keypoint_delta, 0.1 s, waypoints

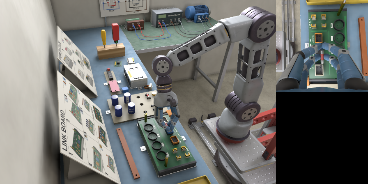R 124 641 590, 13 91 -39, -96 1 -30, 0, tips 18 -6 146, 18 7 146, -18 11 147, -18 -11 147. Base. Camera 715, 0 62 79, 100 0 0

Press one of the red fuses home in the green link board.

R520511412500498496500498496t500502499i500496498m500493497r500507497 B500500500
